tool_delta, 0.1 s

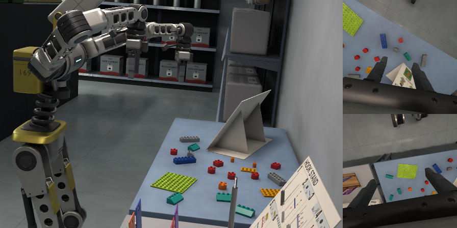R -116 259 1661, 0 100 0, 6 0 100, 110. L 62 325 2017, -2 100 0, -14 0 99, 56. Base. Camera 675, 2 23 97, 100 -7 0

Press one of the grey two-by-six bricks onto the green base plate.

R500500500 L489521530501502467499
